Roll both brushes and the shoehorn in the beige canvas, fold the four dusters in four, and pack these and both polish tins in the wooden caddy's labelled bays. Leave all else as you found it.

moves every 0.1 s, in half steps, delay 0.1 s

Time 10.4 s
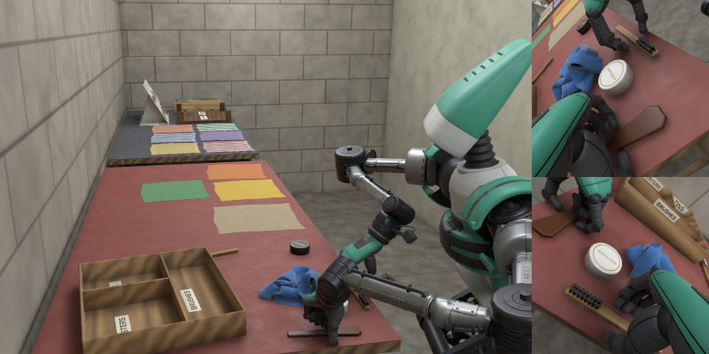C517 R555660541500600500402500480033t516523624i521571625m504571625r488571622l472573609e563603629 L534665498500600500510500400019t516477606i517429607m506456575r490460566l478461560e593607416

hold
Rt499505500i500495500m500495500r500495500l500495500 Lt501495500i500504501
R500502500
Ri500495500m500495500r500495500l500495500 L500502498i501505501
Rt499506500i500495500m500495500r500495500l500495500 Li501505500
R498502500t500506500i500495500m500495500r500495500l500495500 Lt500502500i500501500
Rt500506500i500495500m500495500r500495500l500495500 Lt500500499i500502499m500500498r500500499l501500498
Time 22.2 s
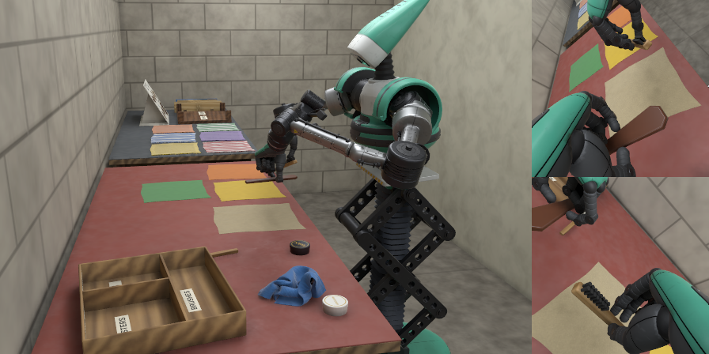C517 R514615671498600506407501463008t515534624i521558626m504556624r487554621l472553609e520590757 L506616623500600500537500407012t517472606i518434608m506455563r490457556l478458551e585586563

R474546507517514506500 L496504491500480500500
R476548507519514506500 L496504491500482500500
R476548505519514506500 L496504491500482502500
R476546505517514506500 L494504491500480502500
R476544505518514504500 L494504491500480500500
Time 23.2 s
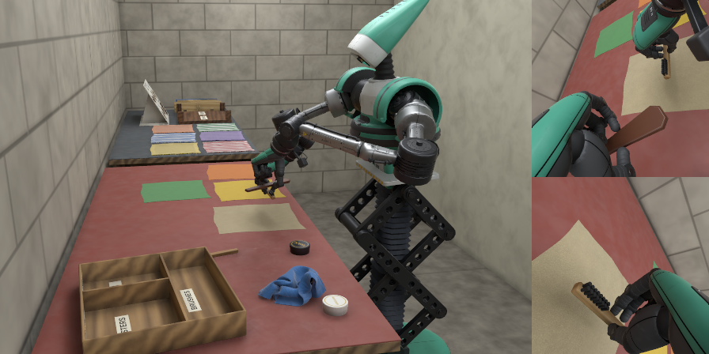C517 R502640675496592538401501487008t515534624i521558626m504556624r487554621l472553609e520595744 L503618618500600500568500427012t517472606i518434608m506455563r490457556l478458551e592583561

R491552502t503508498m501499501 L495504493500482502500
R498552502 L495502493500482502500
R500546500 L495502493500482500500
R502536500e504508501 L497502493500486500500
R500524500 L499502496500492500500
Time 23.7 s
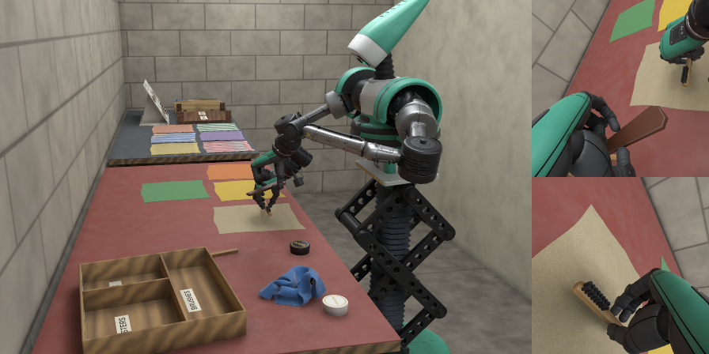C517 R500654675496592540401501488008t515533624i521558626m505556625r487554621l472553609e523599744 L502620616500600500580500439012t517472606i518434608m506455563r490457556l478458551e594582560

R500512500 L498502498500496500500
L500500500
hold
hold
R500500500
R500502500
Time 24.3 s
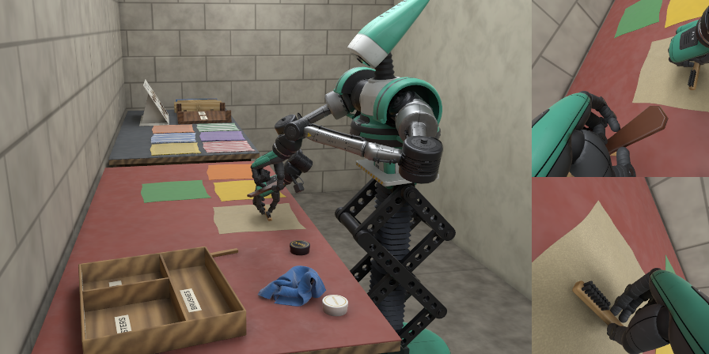C517 R500657675496592540401500488008t515533624i521558626m505556625r487554621l472553609e523600744 L502620616500600500581500442012t517472606i518434608m506455563r490457556l478458551e594582560

R500504500
R500504500
R500504500
R500504500
R500504500
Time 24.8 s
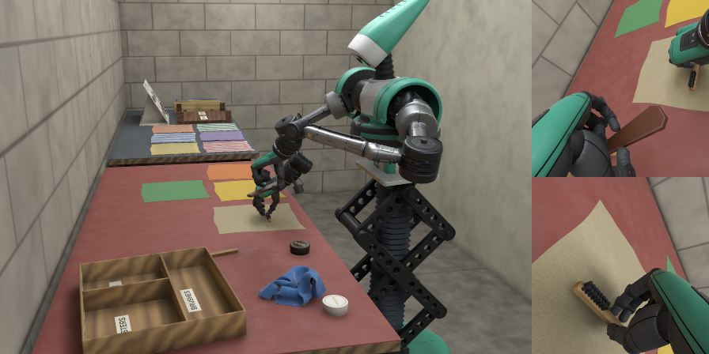C517 R500658675496592540401500488008t515533624i521558626m505556625r487554621l472553609e523600744 L502620615500600500581500441012t517472606i518434608m506455563r490457556l478458551e594582560

R500504498498500502500
R500504498
R502504500
R502504500 Lt501497499
R500504500
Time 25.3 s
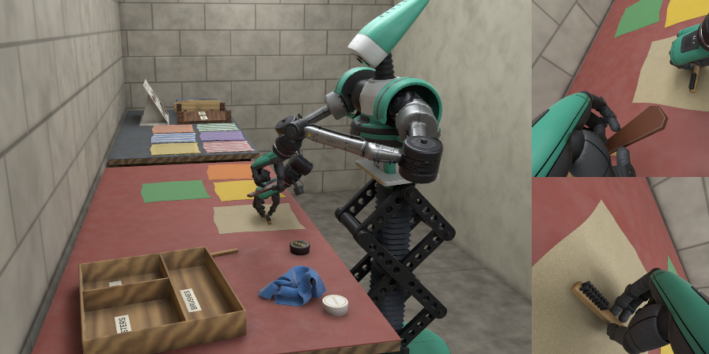C517 R500659675495592539401500488008t515533624i521558626m505556625r487554621l472553609e523601744 L502620615500600500581500441012t517472606i518434608m506455563r490457556l478458551e594582560

R500504500
R500498500
hold
hold
hold
R502500500
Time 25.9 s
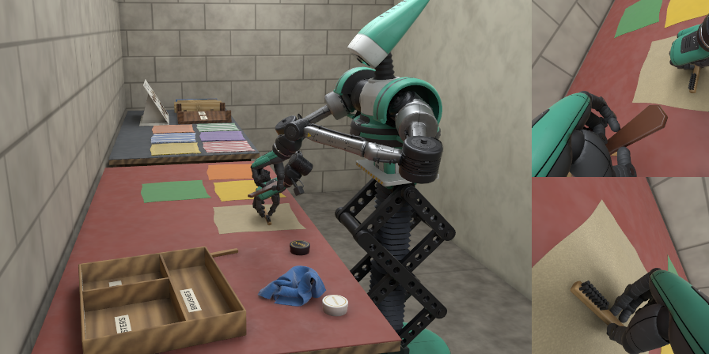C517 R500659675495592539401500488008t515533624i521558626m505556625r487554621l472553609e523601744 L501620615500600500581500441012t518472607i518434608m506455563r490457556l478458551e594582560

hold
Rt502506498i499495498m500499499
Rt500502500i500499500m500499500
Rt500499500i500501500m500501500r500501500l500501500
Rt500499500i500501500m500502500r500502500l500502500
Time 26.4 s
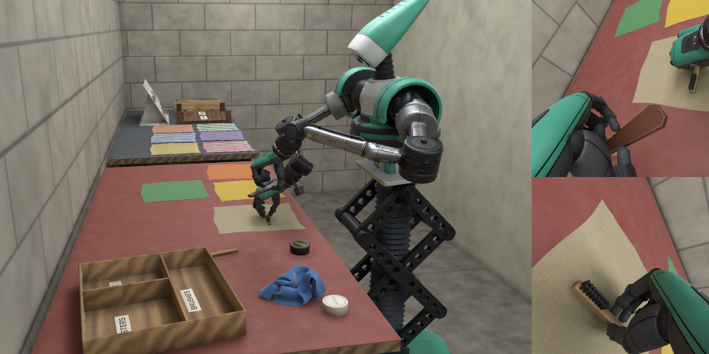C517 R500659675495592539401500488010t515532625i521559626m505556625r487554621l472554609e523601744 L502620615500600500581500441012t518472607i518434608m506455563r490457556l478458551e594582560

Rt500498500i500502500m500503500r500503500l500503500
Rt500498500i500502500m500503500r500503500l500503500
Rt500494500i500507500m500508501r500508500l500507500
Rt500493499i500508499m500510500r500510500l500513500
Rt500496499r500510500
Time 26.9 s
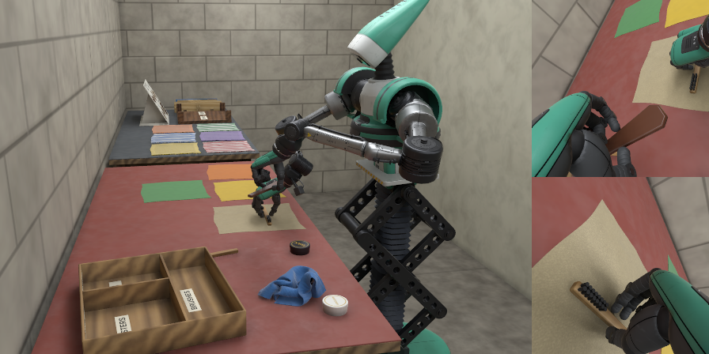C517 R500659675495592539401500488023t515527625i521565626m505564625r487563621l472562609e523601744 L502620615500600500581500441012t518472607i518434608m506455563r490457556l478458551e594582560

Rt500498500l500509500
Rl500504500
Rm499500500
Rt500501500
R500498500
hold
R500498500
R500498500
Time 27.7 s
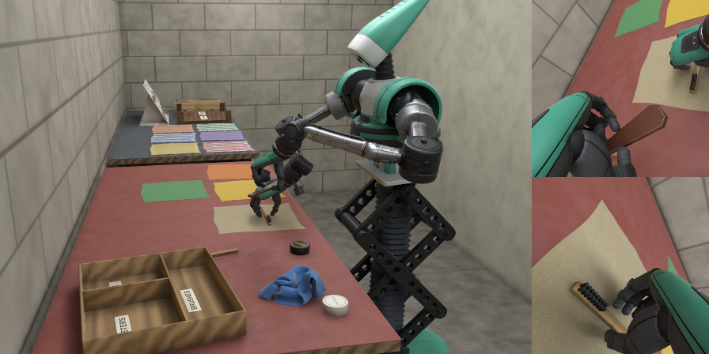C517 R500659675495592539401500488028t515525624i521568625m504568625r487569621l472571609e523601744 L502620615500600500581500441012t518472607i518434608m506455563r490457556l478458551e594582560

hold
R500496500
R500486500
R500472500
R500456502
R501446504
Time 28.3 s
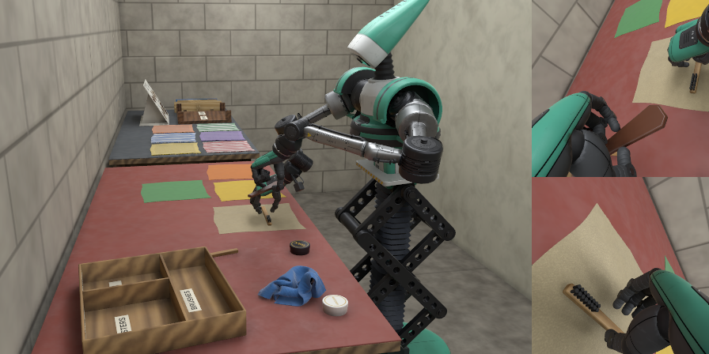C517 R500653675495592539401500488028t515525624i521568625m504568625r487569621l472571609e523599744 L502620615500600500581500441012t518472607i518434608m506455563r490457556l478458551e594582560

R501442515
R503444527500498500500
R503456544495492497500e497476556
R503470556489488496500e506476583
R503480564487488495500e517480595
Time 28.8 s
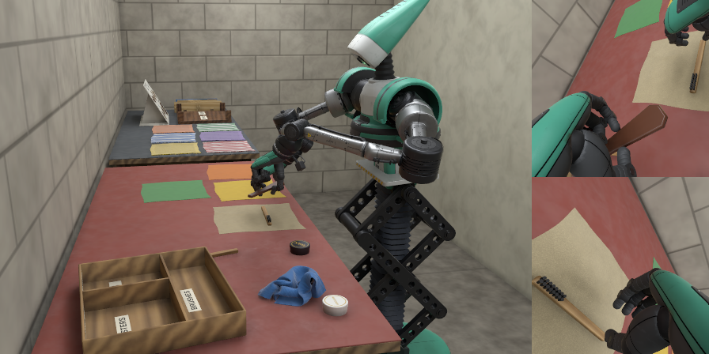C517 R501640684495594534401500483028t515525624i521568625m504568625r487569621l472571609e522594757 L502620615500600500581500441012t518472607i518434608m506455563r490457556l478458551e594582560

R504486568489488496500e529480600
R504490568489488496500e537478599
R505490566489488496500e545476599
R504492568489488496500e552470594
R504490568489488496500e561462592
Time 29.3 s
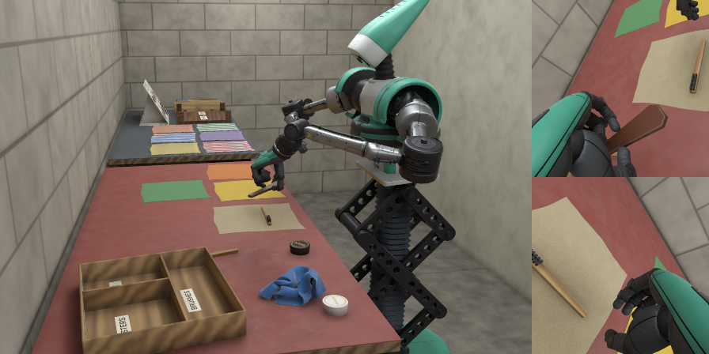C517 R502638702495597523404502472028t515525624i521568625m504568625r487569621l472571609e533587784 L502620615500600500581500441012t518472607i518434608m506455563r490457556l478458551e594582560

R504490568489488496500
R504490568489488496500
R504490568489488496500
R504490568489488496500
R503492568489490496500
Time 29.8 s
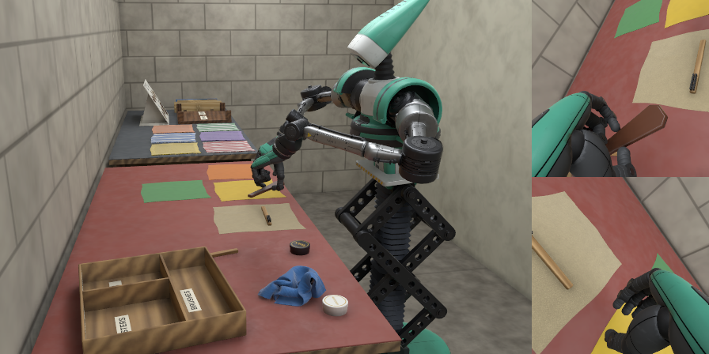C517 R503635720497599511408502460028t515525624i521568625m504568625r487569621l472571609e555574805 L502620616500600500581500441012t518472607i518434608m506455563r490457556l478458551e594582560

R503492566489490496500
R503492564489488496500
R502492560491490496500
R501492545493492496500
R502494529495494497500
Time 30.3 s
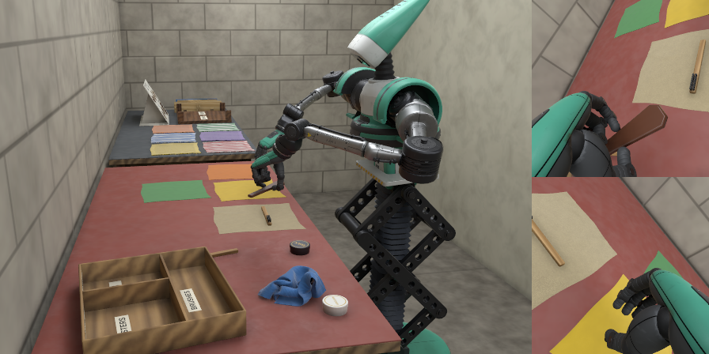C517 R504633736500600502412500452028t515525624i521568625m504568625r487569621l472571609e576562812 L502620616500600500581500441012t518472607i518434608m506455563r490457556l478458551e594582560

R501498515
hold
hold
L500500502
L500502510500496500500
L498506520500490500500
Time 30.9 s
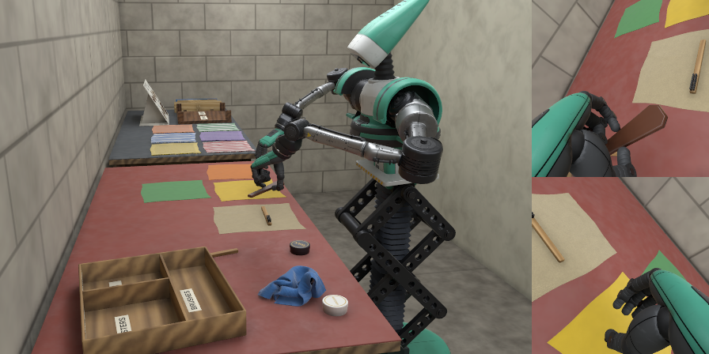C517 R505633737500600501413501451028t515525624i521568625m504568625r487569621l472571609e578561812 L501620616500600500582500442012t518472607i518434608m506455563r490457556l478458551e593582560

L497512534500484500500
L497514546500480500500
L495516552500478500500
L495518556500476500500
L494518558500474502500
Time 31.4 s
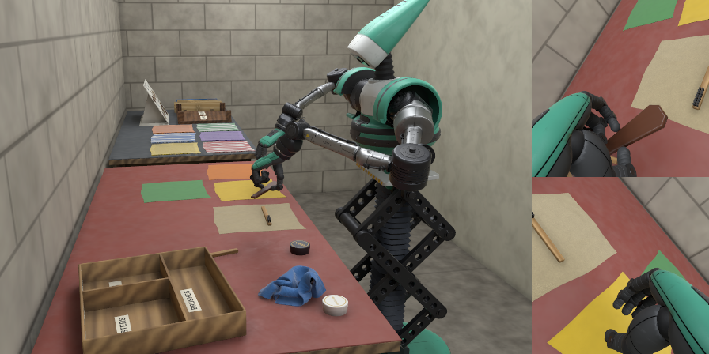C517 R505633737500600501413501451028t515525624i521568625m504568625r487569621l472571609e578561812 L501625629501600500591499459012t518472607i518434608m506455563r490457556l478458551e587590564

L494518558500474502500
L495518556500476500500
L495518556500476500500
L495518556500474500500
L495518556502474500500
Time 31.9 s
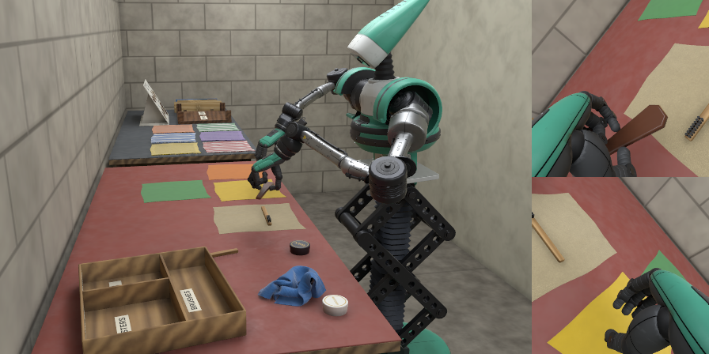C517 R505633737500600501413501451028t515525624i521568625m504568625r487569621l472571609e578561812 L499630644500600500598500482012t518472607i518435608m506455563r490457556l478458551e575601574

L495520556500476500500
L497520556500476500500
L495518556500476500500
L495518552500476500500e463522554
L497518546500476502500e469518551
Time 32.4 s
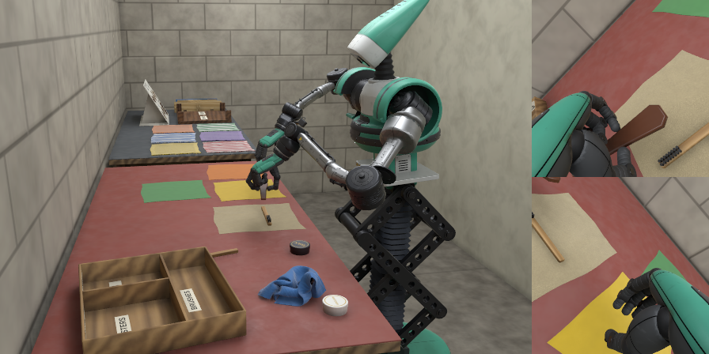C517 R505633737500600501413501451028t515525624i521568625m504568625r487569621l472571609e578561812 L498635659501600500600499505012t518472607i518435608m506455563r490457556l478458551e565609588

L496518542500476502500e474518550
L496520540500478500500
L496522540500482500500
L496530542500490500500
L495540544
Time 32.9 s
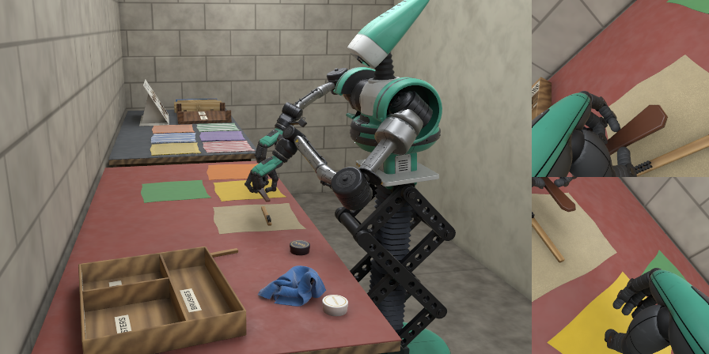C517 R505633737500600501413501451028t515525624i521568625m504568625r487569621l472571609e578561812 L497641671500600500597500523012t518472607i518435608m506455563r490457556l478458551e559614602

L496548538
L496548530
L496538520
L497526514
L499512506
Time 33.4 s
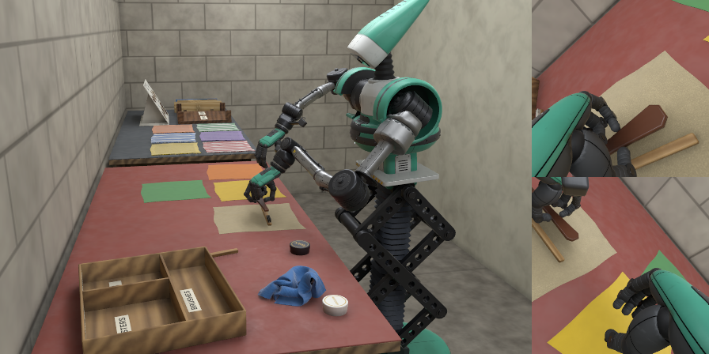C517 R505633737500600501413501451028t515525624i521568625m504568625r487569621l472571609e578561812 L496652678500600500597500523012t518472607i518435608m506455563r490457556l478458551e559617608

hold
hold
hold
L500504500
L500510500
L500516502500502500500
